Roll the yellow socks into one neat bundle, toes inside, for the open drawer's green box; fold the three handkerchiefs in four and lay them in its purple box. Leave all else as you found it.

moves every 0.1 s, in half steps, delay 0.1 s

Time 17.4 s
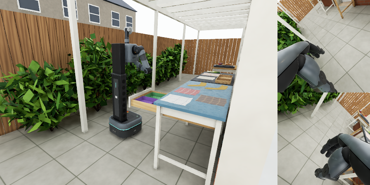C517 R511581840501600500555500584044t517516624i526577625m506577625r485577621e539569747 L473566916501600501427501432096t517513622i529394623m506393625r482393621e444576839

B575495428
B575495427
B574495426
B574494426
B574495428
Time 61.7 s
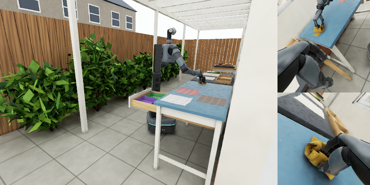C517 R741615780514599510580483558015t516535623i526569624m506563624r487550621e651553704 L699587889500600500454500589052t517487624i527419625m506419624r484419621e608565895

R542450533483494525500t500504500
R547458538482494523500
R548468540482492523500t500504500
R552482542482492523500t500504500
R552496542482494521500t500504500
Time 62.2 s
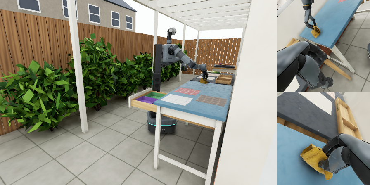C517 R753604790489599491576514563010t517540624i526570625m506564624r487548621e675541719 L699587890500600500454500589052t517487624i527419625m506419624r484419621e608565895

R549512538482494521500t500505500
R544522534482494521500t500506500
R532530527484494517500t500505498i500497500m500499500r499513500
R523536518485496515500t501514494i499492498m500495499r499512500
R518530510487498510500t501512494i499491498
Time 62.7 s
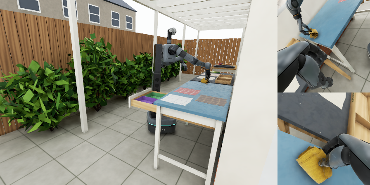C517 R763610799472593475567538564005t517544624i525568625m506564625r487557621e687534750 L699587890500600500454500589052t517487624i527419625m506419624r484419621e608565895

Rt501500498i500497499m500500499r499508500e508480553
R503506497497500501500t500483501i500504501m500507500r499512500
Rt501479501i501507501m500510500r499512500
Rt500476500i501508500m500509500r499509500
Rt500481499i500504500r500505500
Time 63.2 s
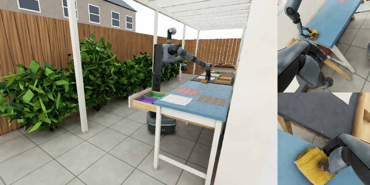C517 R763612799470591472566541563030t517525624i526572625m506572624r485572621e687530759 L699587889500600500454500589052t517487624i527419625m506419624r484419621e608564895

Rt500489499
Rt500499500
R501498498t500499500i500504500m500504500r500504500
R499488497i500505500m500505500r500505500
R497480497503500497500
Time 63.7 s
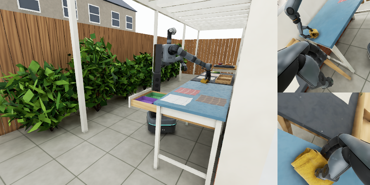C517 R764610799470591472566541563044t517516623i526577625m506577624r485577621e688530757 L699587890500600500454500589052t517487624i527419625m506419624r484419621e608564895

R491474492512502488500e493524399
R486468487518504479500e477538381
R483464484520504478500e468534393
R472466475525504472500
R456474466530504465500
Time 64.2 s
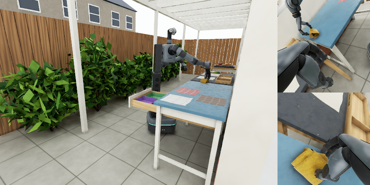C517 R760602796488598488574517565047t517515623i526578625m506579624r485579621e681539728 L699587890500600500454500589052t517487624i527419625m506419624r484419621e608565895

R450480463534504462500
R458486467535504463500
R474494480524504475500
R490500493508502491500
hold
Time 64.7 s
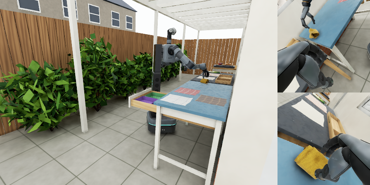C517 R752597789513599511576483563047t517515623i526579625m506579624r485579621e663547708 L699587889500600500454500589052t517487624i527419625m506419624r484419621e608565895

hold
hold
hold
hold
R490500478499502502500t500498500i500501500m500501500r500501500 L484504517t500504500i500496500m500496500r500496500
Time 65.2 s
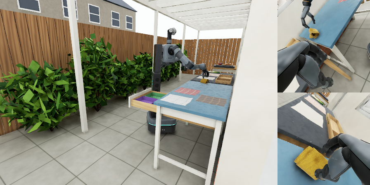C517 R752598790513599511576483563047t517515623i526579625m506579624r485579621e663547708 L699587890500600500454500589052t517487624i527419625m506419624r484419621e608565895

R477496451498506504500 L465506535500502500500t500510500i501490500m500490500r499490500
R464492428498508504500 L449504548t500515500i501486500m500485500r499486500
R456490414498508504500i500501500r500501500 L439504556500502500500t500516500i502484500m500483500r498483500e445472527
R455490407498508504500 L435506561500502500500t500517498i502484499m500484500r499485500e442468529
R457490408498508504500 L436506564500504500500m500489500r499491500
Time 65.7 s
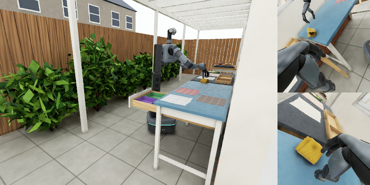C517 R743595770511599508580486558050t517514623i527580625m506580624r484580621e651541693 L685589903500600500455500589090t517506623i529399625m506399625r483400621e596560899

R458490410498506504500 L437506565m500494500r499494500e450470515
R456490409498506506500 L436508564e447460521
R452492408498508506500 L436508562500502500500m500499500e455468513
R452494410498508504500 L436506562r500499500e464476508
R451494411498508504500 L436506562502502501500e460462518
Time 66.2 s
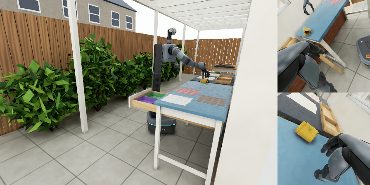C517 R731592744508599506584490553050t517514623i527580625m506580624r484580621e635525679 L667590920501600499457501590096t517512622i529394623m506393625r482393621e583552902

R448496413498508506500 L436506562e463460519
R445498411498508506500 L437506565500502500500e471468512
R443498415497508503500 L436508562500504500500e471458516
R443500419497508503500 L439508561e475458518
R444502424498508504500 L442506558
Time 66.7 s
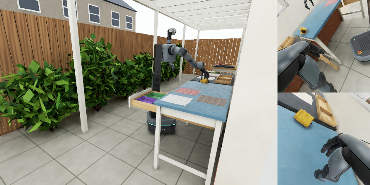C517 R718591722506600503588493547050t517514623i527580625m506580624r484580621e623499674 L651591935500600500459500591096t517512622i529394623m506393625r482393621e574541907

R454504441498506504500 L454506546
R465506461 L469504532500502500500
R472506468498502504500 L475504524
R472506468 L475504524e493478510
R472506468499504502500 L475504524e491468516
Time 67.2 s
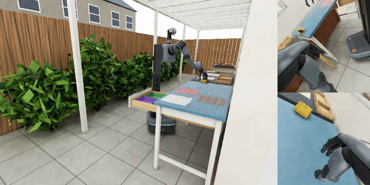C517 R707591709503600502590496544050t517513623i527580625m506580624r484580621e619487675 L639592946501600500460501592096t517512622i529394623m506393625r482393621e572538908

R477504466497506501500e470498500 L477504523e493476512
R478504471e461510499 L478504521502502501500
R475506478499502502500e455516498 L481502520
R476506479e459518500 L481504520
R477506477499502502500e462516501 L481504520
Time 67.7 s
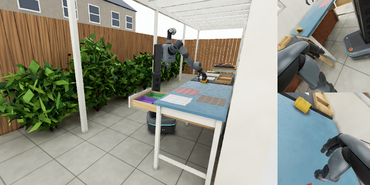C517 R701591702503600501591497541050t517513623i527580625m506580624r484580621e609489675 L634593951500600500461500592096t517512622i529394623m506393625r482393621e572534910

R477506477498502504500e462516501 L481502520
R472506473498502504500e457520503 L476504525500502500500
R466506463498504504500e445522507 L470504530
R468504467499506502500e450522509 L470504529
R484502482e473512506 L483502514
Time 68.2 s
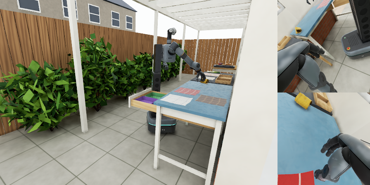C517 R693592692501600500593499538050t517513623i527580625m506580624r484580621e597495676 L626593959500600500462500593096t517513622i529394623m506393625r482393621e573533911

R495504496 L497502503
R501504498499500502500
hold
hold
hold
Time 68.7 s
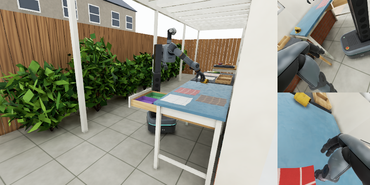C517 R692592692500600500593500537050t517513623i527580625m506580624r484580621e596495676 L626593959500600500462500593096t517513622i529394623m506393625r482393621e572533911

hold
R502502501
R504502502
hold
hold
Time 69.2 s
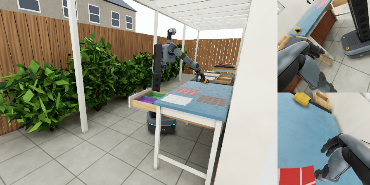C517 R692592692500600500593500537050t517513623i527580625m506580624r484580621e596495676 L625593959500600500462500593096t517513622i529394623m506393625r482393621e572533911

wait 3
B500500499
B500500495
B500500488
B500500480
R499502497 B500500472
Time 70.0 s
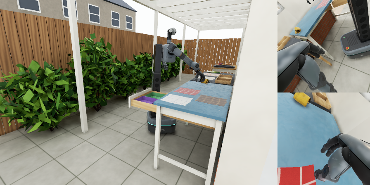C517 R689592689500600500594500535050t517513623i527580625m506580624r484580621e593495677 L630593958500600500465500594096t517513622i529394623m506393625r482393621e576533912

L503502499 B500500466
B501500459
B501500453
R500502500 L502502501500502500500 B500500448
B500500443
